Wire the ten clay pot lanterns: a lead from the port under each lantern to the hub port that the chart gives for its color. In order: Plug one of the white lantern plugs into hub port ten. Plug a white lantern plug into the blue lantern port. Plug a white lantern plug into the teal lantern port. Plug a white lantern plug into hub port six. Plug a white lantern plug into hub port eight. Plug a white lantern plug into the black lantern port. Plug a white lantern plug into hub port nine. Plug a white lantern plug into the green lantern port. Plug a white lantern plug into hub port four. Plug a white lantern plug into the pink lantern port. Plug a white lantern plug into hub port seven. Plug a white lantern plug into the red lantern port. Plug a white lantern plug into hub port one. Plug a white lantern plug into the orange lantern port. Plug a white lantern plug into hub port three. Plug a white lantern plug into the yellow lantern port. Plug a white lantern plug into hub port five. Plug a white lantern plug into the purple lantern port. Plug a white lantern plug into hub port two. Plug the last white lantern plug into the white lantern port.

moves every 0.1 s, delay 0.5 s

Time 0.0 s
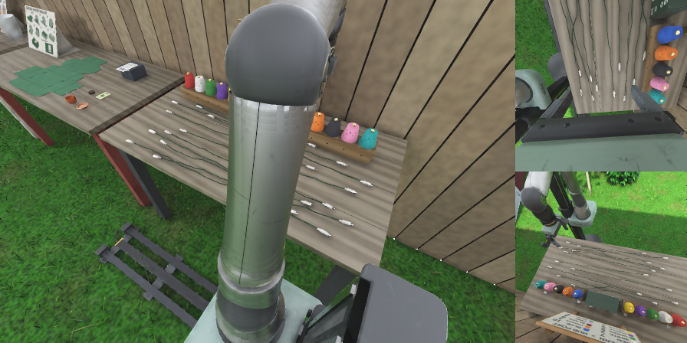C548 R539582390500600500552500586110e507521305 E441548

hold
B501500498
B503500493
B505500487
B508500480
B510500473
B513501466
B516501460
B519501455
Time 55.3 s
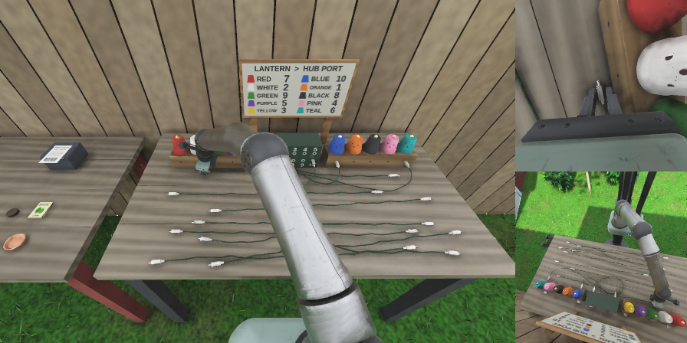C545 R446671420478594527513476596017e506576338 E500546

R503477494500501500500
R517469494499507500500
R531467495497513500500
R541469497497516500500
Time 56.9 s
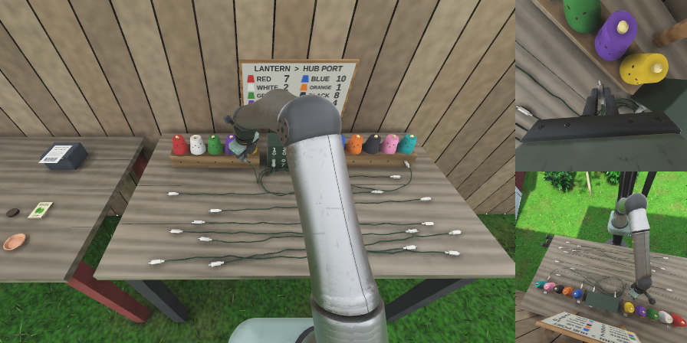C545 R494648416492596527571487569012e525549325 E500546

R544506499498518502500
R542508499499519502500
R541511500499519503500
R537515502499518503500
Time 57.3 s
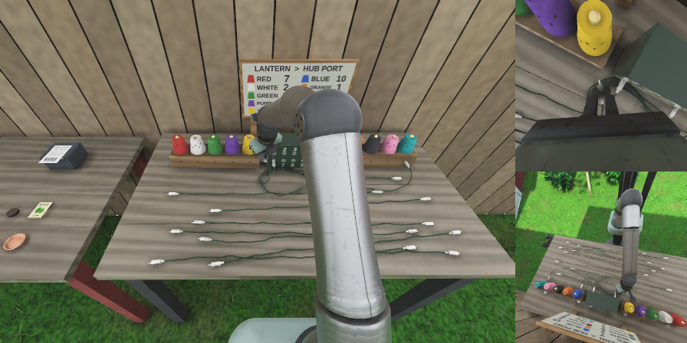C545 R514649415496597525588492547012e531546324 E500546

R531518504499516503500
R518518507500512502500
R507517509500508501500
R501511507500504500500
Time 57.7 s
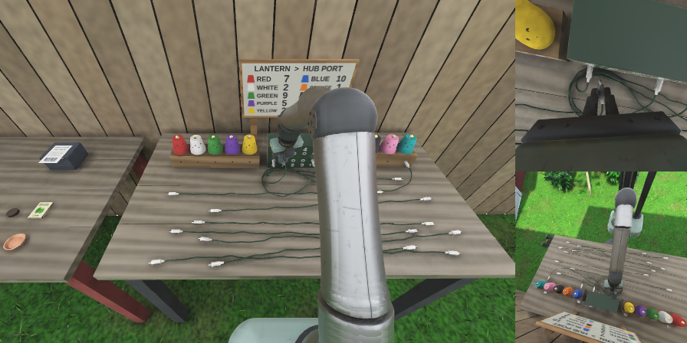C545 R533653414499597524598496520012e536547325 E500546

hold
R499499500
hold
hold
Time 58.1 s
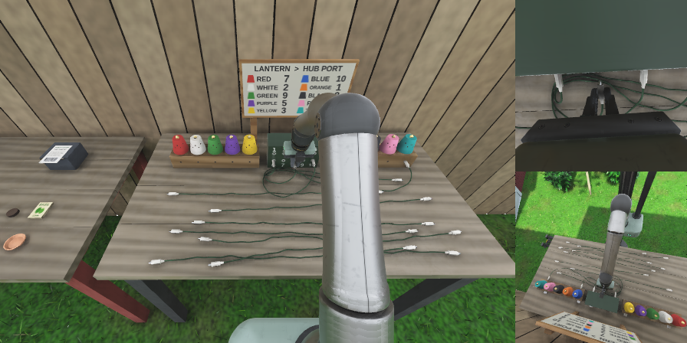C545 R542661417500597522600500500012e539552329 E500546

hold
hold
R500500503
R500500507500500501500
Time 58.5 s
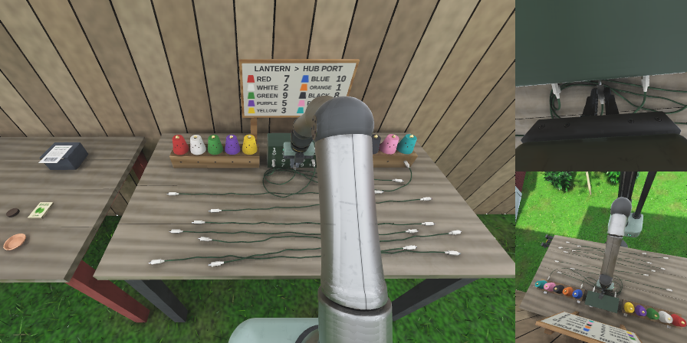C545 R542661418501597523600500500012e538553330 E500546

R500500508
R500500507
R499500507
R499500509
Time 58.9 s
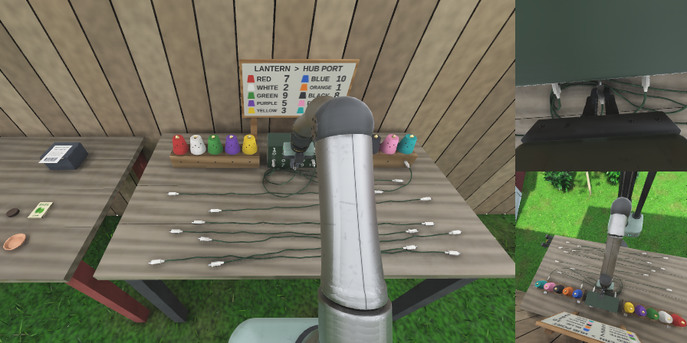C545 R542661419500597523600500500012e538553330 E500546

R500500510
R500500511
R500500511
R500500508
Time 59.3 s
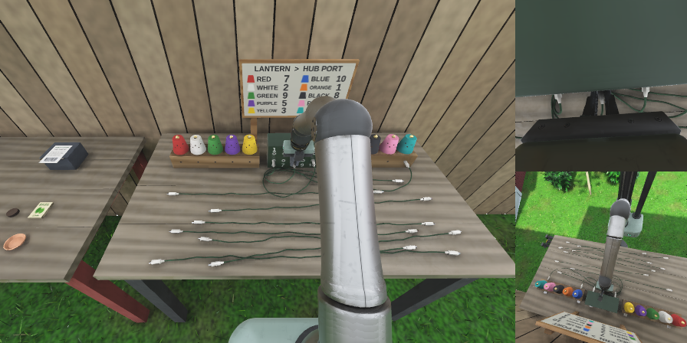C545 R542661421500598522600500500012e539555332 E500546

R500500505
R500500502
R500500501
R500500499
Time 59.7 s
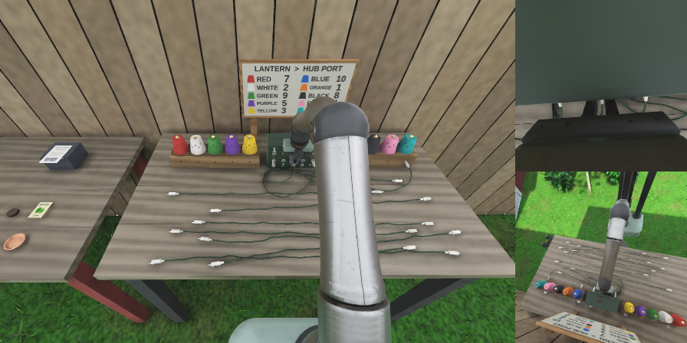C545 R541661423500598520600500500012e539557334 E500546

hold
hold
R500500499500500500510
hold
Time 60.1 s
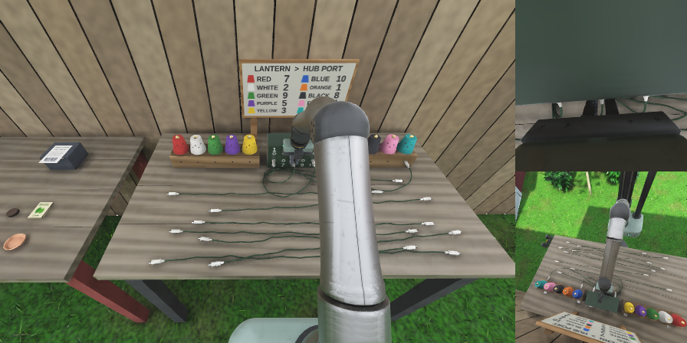C545 R541661422500598522600500500012e539556333 E500546

hold
hold
R500498499
R501489495
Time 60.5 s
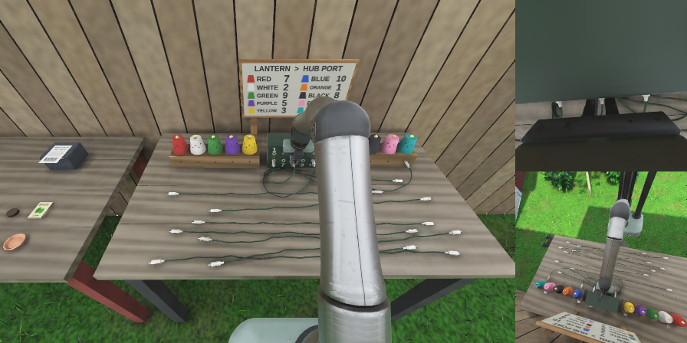C545 R541662422500597523600500500013e539556332 E500546

R504480491500502500500
R519477490500508500500
R534481491500514500500
R543486493501517500500
R545489494502518499500
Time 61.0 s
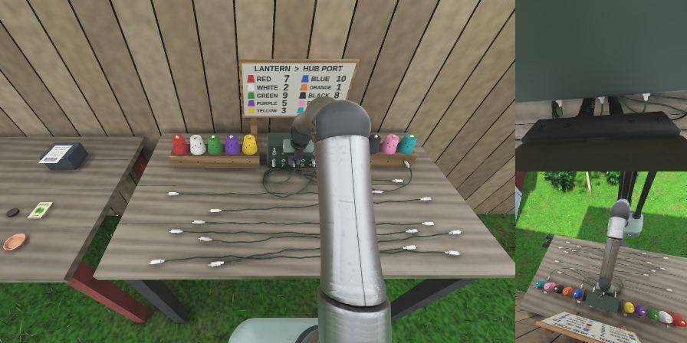C545 R542660421500597523600500500022e539554331 E500546

R546494494501518499500
R546496494501518500500
R546497495501518500500
R545497495501518499500
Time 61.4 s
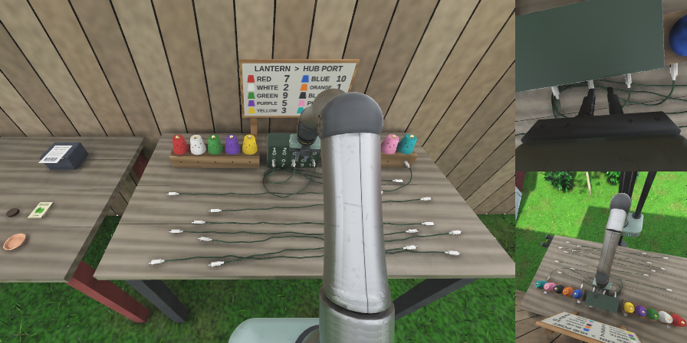C545 R554651417504597524598501481022e541548326 E500546

R545499494501518499500
R546499494501518499500
R546500494501518499500
R545501494501518499500
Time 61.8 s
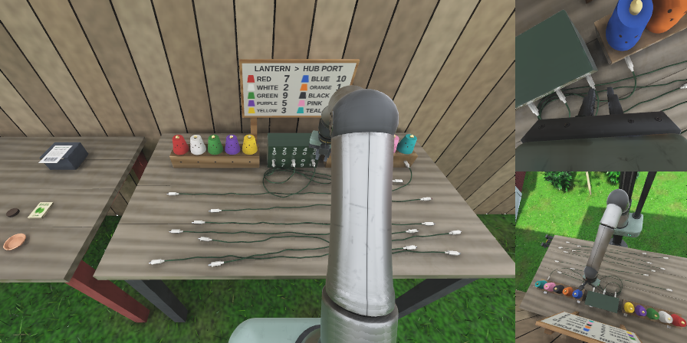C545 R575649415511597523589501455022e545548325 E500546

R545500495501518498500
R545501495501518498500
R545502494501518499500
R544504494501518499500
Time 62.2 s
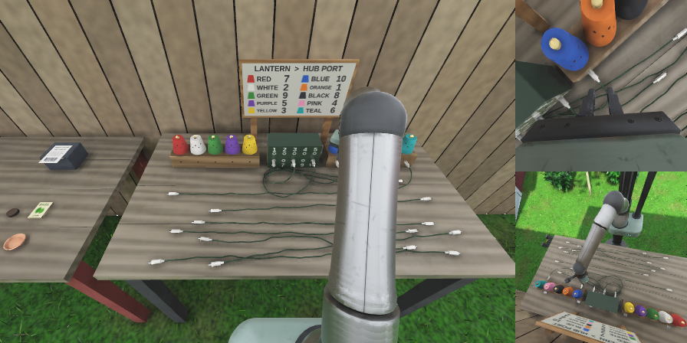C545 R592648412517596521576501435022e550550327 E500546

R544505494501518498500
R543506495500518498500
R542509495500519499500
R540513495501518499500
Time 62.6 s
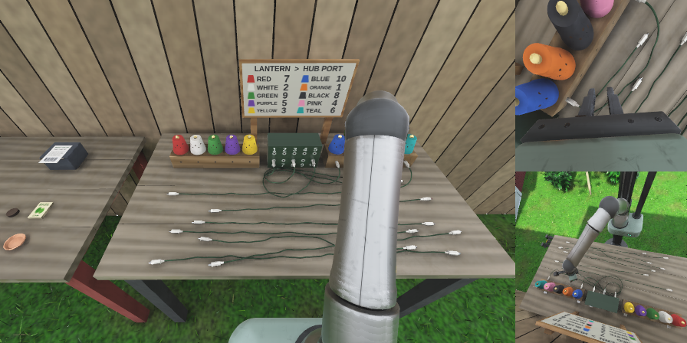C545 R612649409524596516555500416022e555555331 E500546

R539516494501518498500
R535518495500518498500
R523520498500515498500
R512520499500512499500
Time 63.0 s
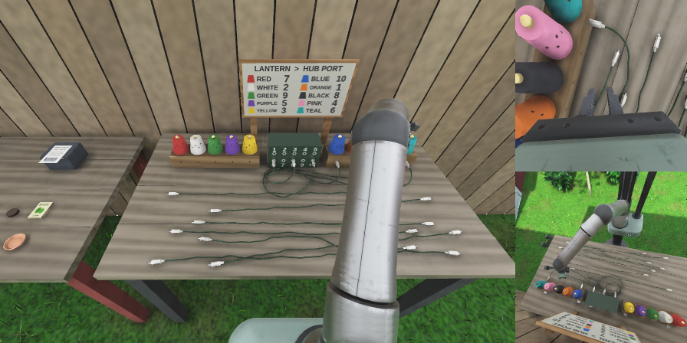C545 R634652407530595508526500403022e563565335 E500546

R504512499500507499500
R502505499
hold
hold
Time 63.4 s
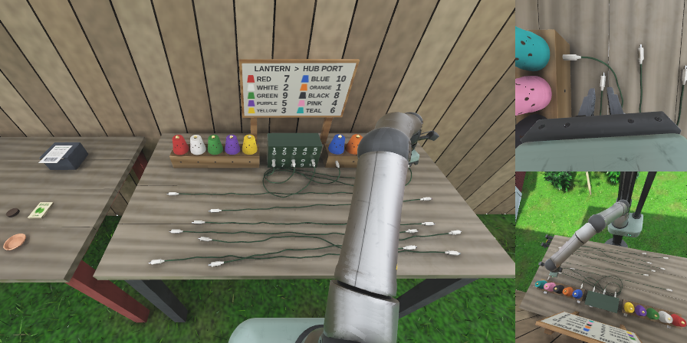C545 R648660404534594500500500400022e570579339 E500546

R500509501500501500500
R500519501500502501500
R501522500500502501500
R501516499
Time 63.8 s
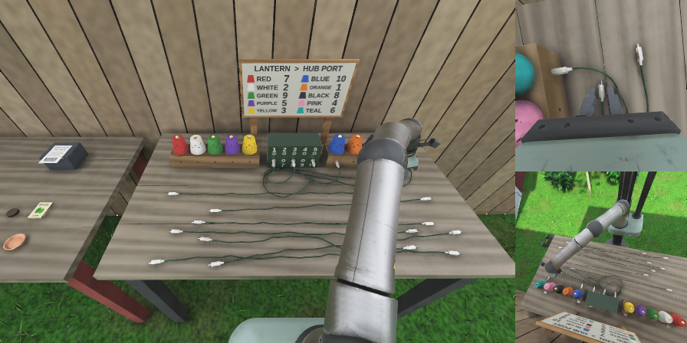C545 R649663404534594498494500400022e571582341 E500546

R500509500
hold
R500500500
R500499499500500500478
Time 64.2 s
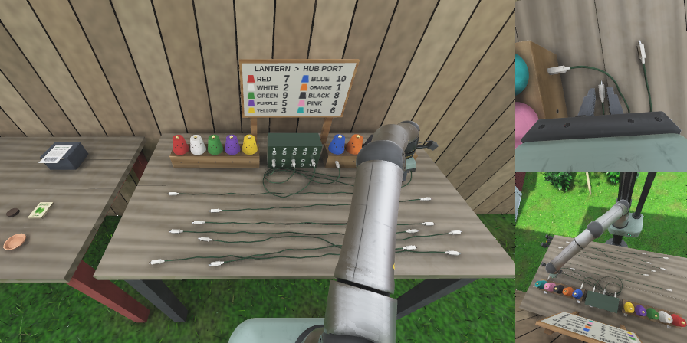C545 R649668404533594497492500400022e572587341 E500546

R500500500
hold
R500500500
R500498500
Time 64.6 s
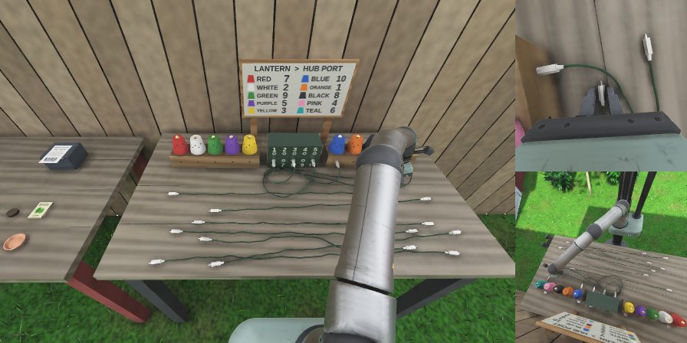C545 R649672404534594497491500400022e573588342 E500546

R500488500500499500500
R499477500500498500500
R495474501500492500500
R491477503500485500500
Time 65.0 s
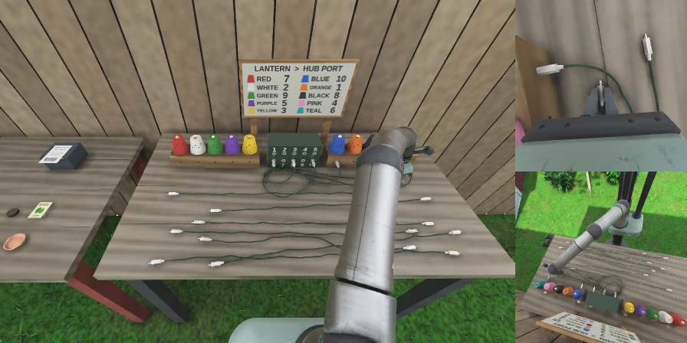C545 R649672404533594497491500400012e573588342 E500546

R490482504500482500500
R490486505500481500500
R490490504500481500500e494482494
R489491504500482500500
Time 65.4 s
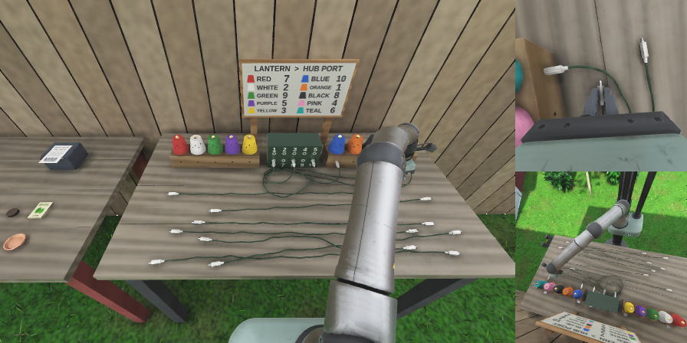C545 R649664405534594499497500400012e571582340 E500546

R489493504500482500500
R490494504500481500500
R490495504500481500500
R490496504500481500500
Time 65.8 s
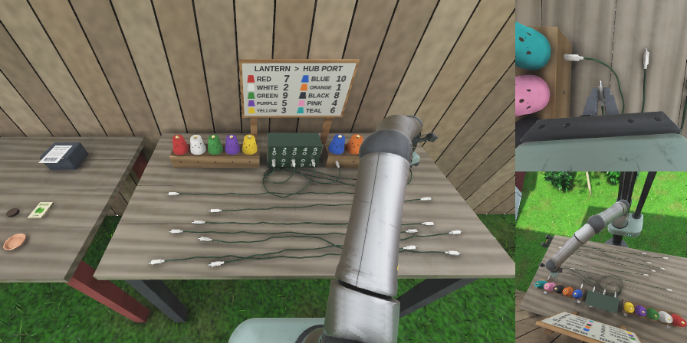C545 R645658406533594508522500402012e568572337 E500546

R490496504500481500500
R490497504500482501500
R490499504500482501500
R490500503500481500500
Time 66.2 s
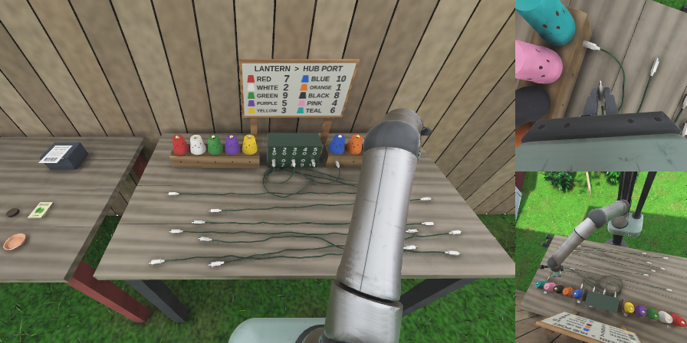C545 R640655408530594517549500413012e568565334 E500546

R490500503500481500500
R490502504500481500500
R490504504500481500500
R490504503500482501500
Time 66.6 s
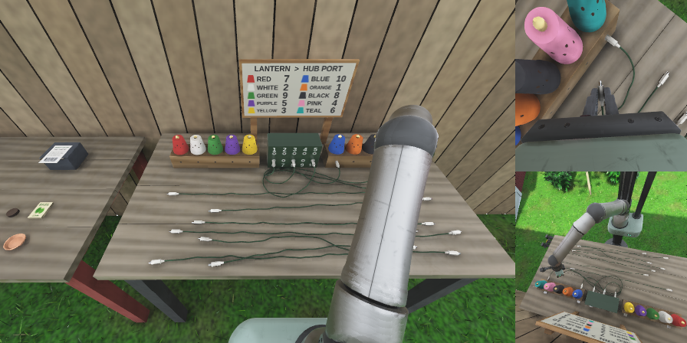C545 R636653410524594524571500430012e572561329 E500546

R491505504500482501500
R492507504500481500500
R491510506500481500500
R492513507501482500500
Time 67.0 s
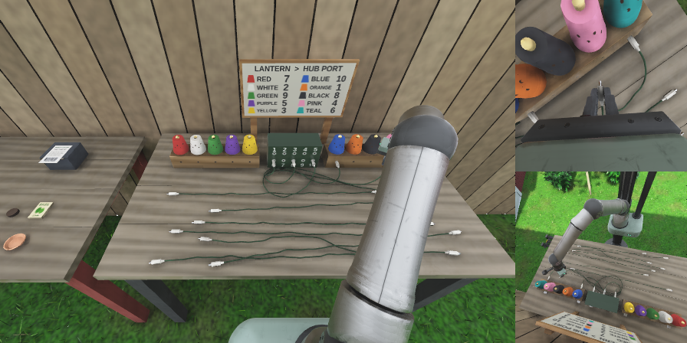C545 R630654412515594530590500457012e576560326 E500546

R495516509501486500500
R499516510500491500500
R500511507500495500500
hold
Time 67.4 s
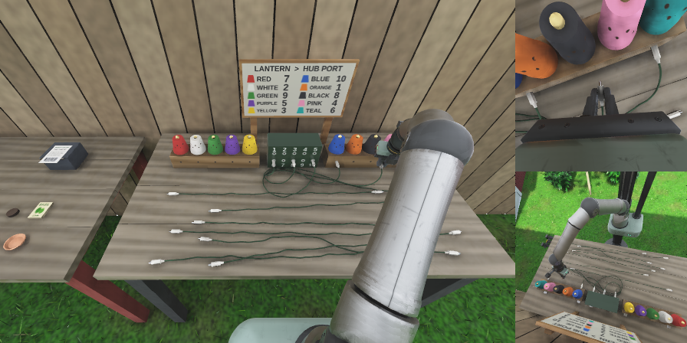C545 R627657414505594533599500484012e582562325 E500546

hold
hold
R499501504497501500500
R499501507496501500500
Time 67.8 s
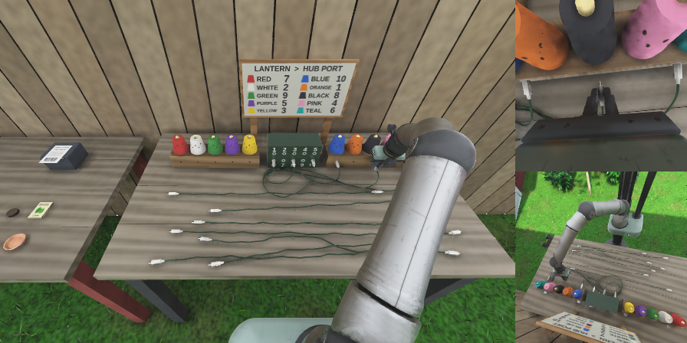C545 R625664417500594534600500500012e586568326 E500546

R499501509497500500500
R500499507
R500500507
R500500508
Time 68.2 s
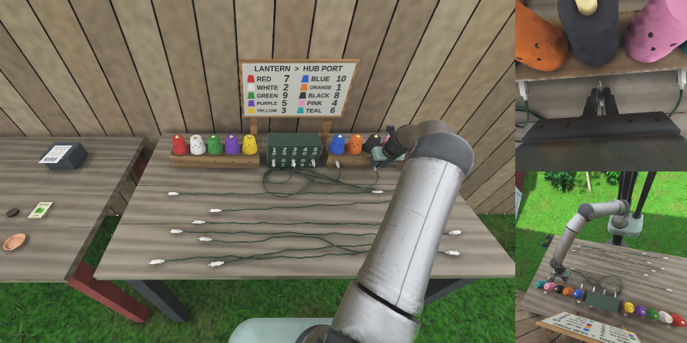C545 R625663417500594534600500500012e586569327 E500546

R500500509
R500500510
R500500511
hold
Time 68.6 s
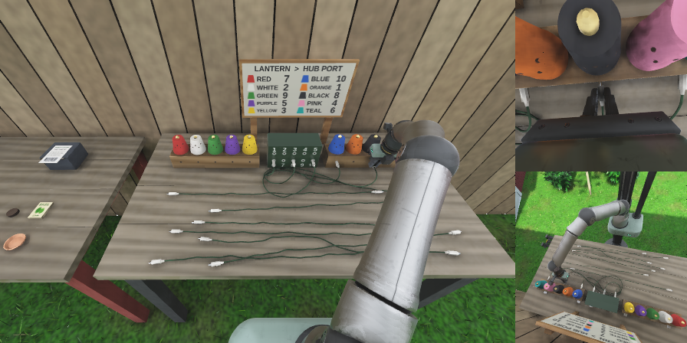C545 R625664421500595530600500499012e585573330 E500546

R500500504
R499500501
R499500499
R500499498
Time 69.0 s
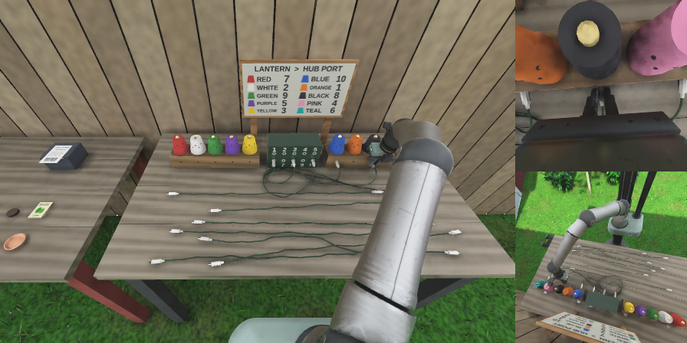C545 R625664423500596529600501500012e585576332 E500546

hold
hold
R499499497500500500511
hold
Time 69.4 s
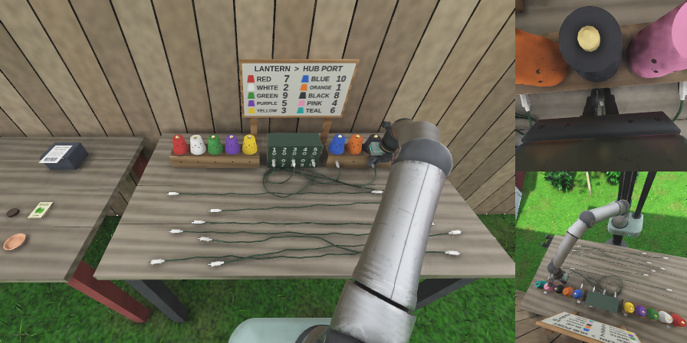C545 R625664422500595530600500499012e584575331 E500546

R500499499
hold
R500495497
R500486492499501500500
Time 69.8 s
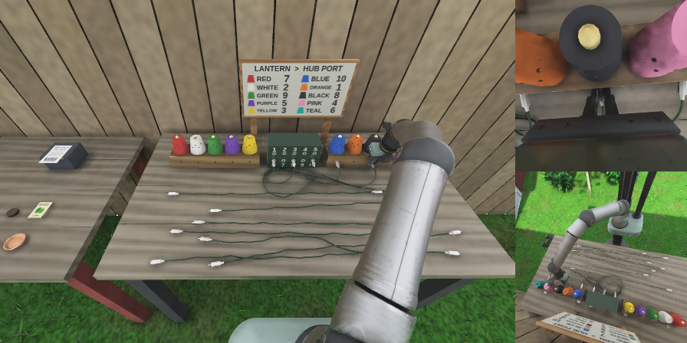C545 R625664422500595531600500499023e585574331 E500546

R500480487500505500500
R499479484500511500500
R499482484499515500500
R498487486499517501500
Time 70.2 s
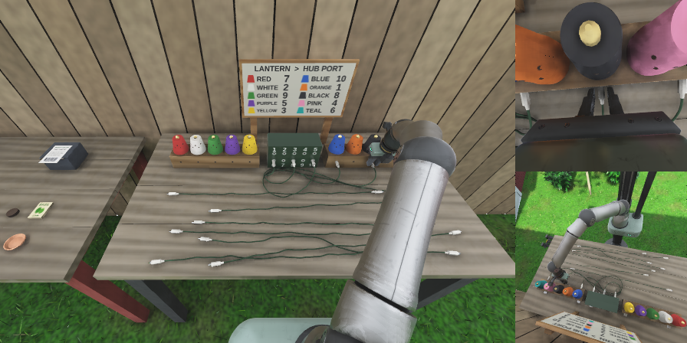C545 R625663421500595530600500499023e584573330 E500546

R498491487499517501500
R499492487499518500500
R499494488499518500500
R498497487499517500500
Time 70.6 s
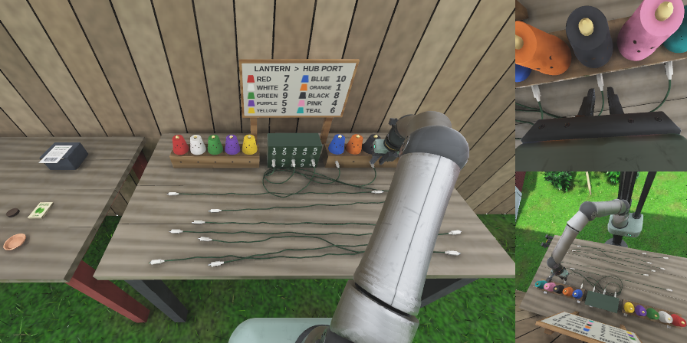C545 R625654415505595530599500485023e580562326 E500546

R499498487499517500500
R499499487499518500500
R499500487500518500500
R498501487500517500500
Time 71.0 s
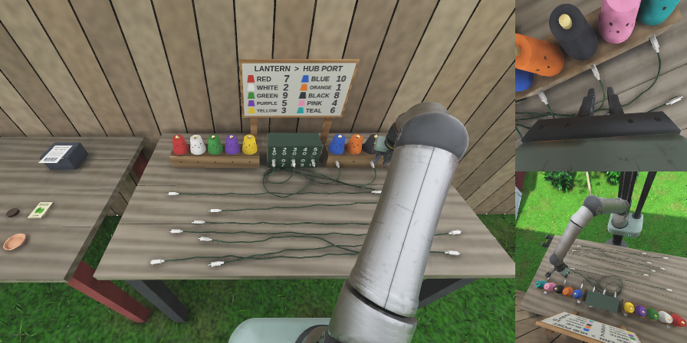C545 R624651409512596526590500456023e574556325 E500546

R498502488499517500497
R499504488499517501500
R499505488499517501500
R499506488499518500500
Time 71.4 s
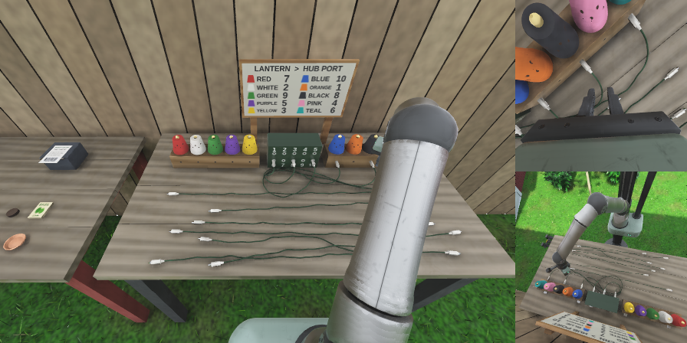C545 R623650403519596521574501433023e567553325 E500546

R498508488500518500500
R498510488500517500500
R499511489499517501500
R498513489499518501500
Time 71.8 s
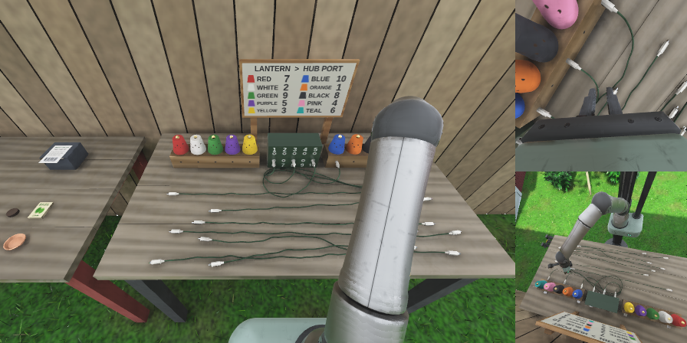C545 R623652398522596516557501418020e562552326 E500546

R500515491500516500500
R499517495500513500500
R499515498500509500500
R500507499500504500500
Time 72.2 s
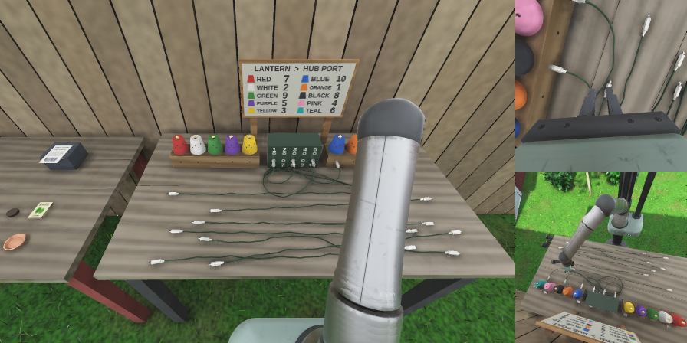C545 R622657392525597508530500405020e557553328 E500546

hold
hold
hold
R501508500500506500500
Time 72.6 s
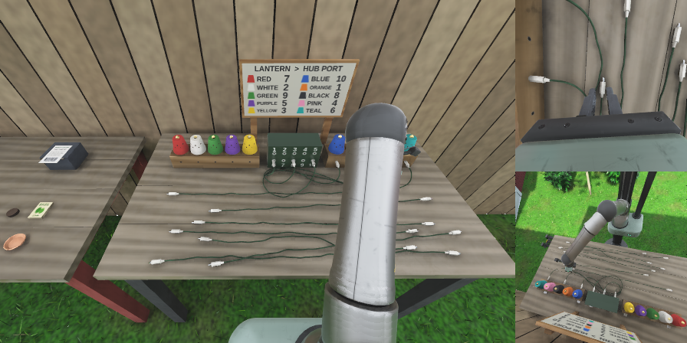C545 R622663390526597504513500401020e555557332 E500546

R502517500500511500500
R501520500499508500500
R501516499500504500500
R501509499
R500503500500500500500
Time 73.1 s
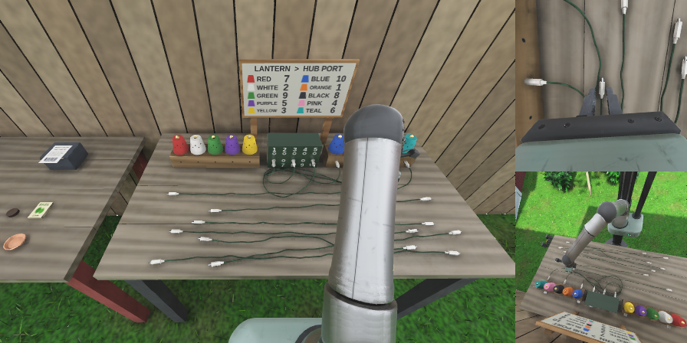C545 R622663390526597503511500401020e554559333 E500546

hold
R500500500500500500481
hold
hold
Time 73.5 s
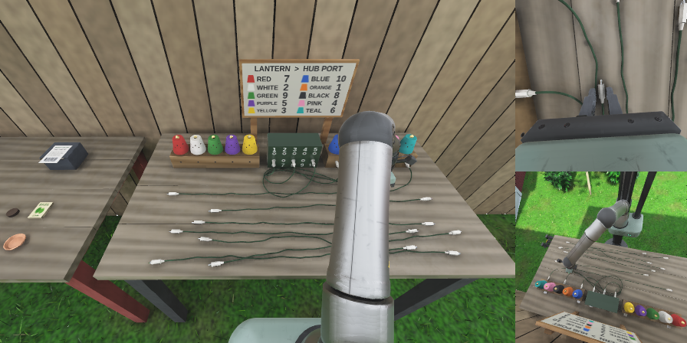C545 R622671390526597500501500400020e555564336 E500546

hold
R500498500
R500489500
R498478501500498500500
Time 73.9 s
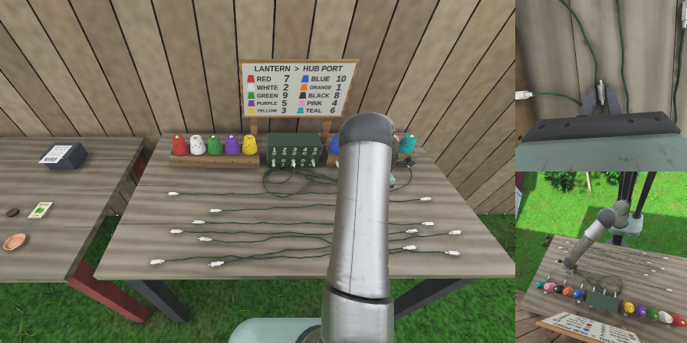C545 R622671390526597500501500400012e555564336 E500546

R488471504500493500500
R478470507500487500500
R471474509499484500500
R470479510499483500500
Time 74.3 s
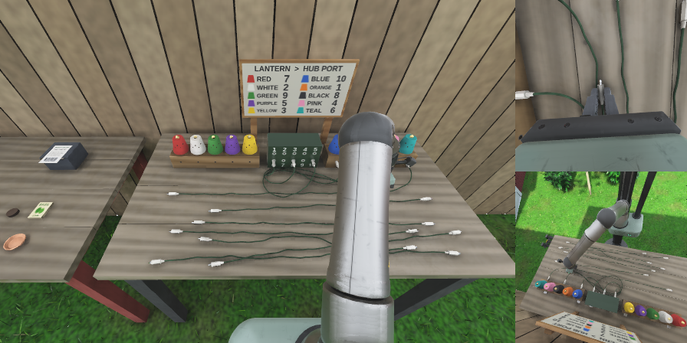C545 R622669390526597500501500400012e554563336 E500546

R469483511500482500500
R469485510500482500500
R469489510500482501500
R469492511500482501500
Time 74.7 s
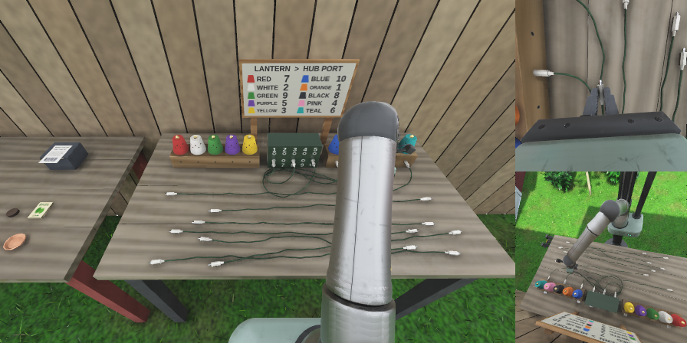C545 R614657393525597505518500402012e550554330 E500546

R470494510500482500500
R469496510500482500500
R469498511500482500500
R469500511500482500500
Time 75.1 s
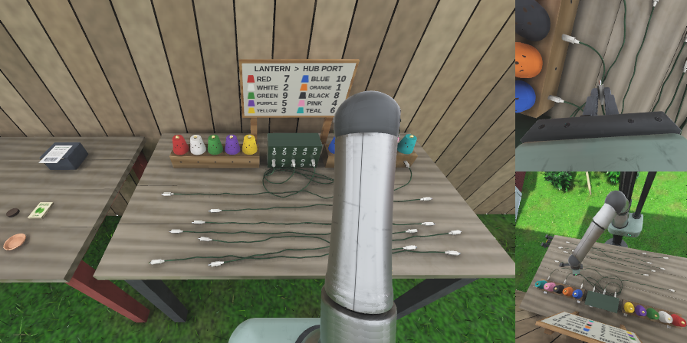C545 R599650398522597512547500412012e545547325 E500546

R469502510500482500500
R470502510500482501500
R471503510500482501500
R471505509500482500500
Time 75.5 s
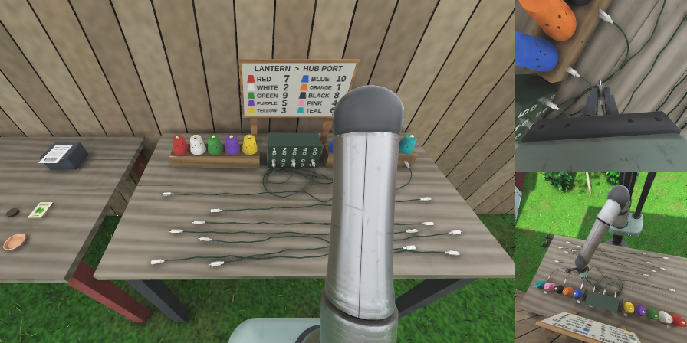C545 R587648402519597517567500426012e543544322 E500546

R471506509500482500500
R471507510500482500500
R472509510500482500500
R472510510500482501500
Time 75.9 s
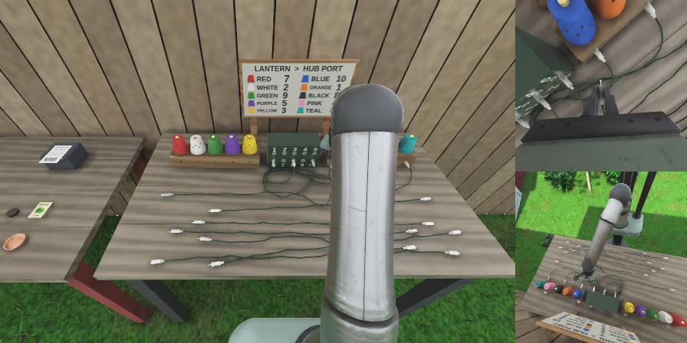C545 R573649407513597522585500447012e542544322 E500546

R476512511501482501500
R480515512501484500500
R487518512500488500500
R495517511500492500500
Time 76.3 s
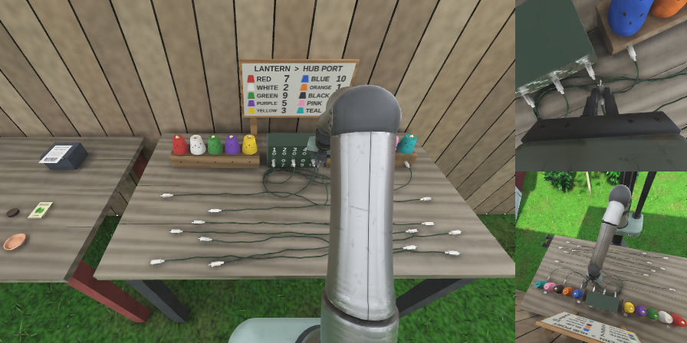C545 R561653411507597524596499473012e542545323 E500546

R500510506500496500500
R500503501
hold
hold
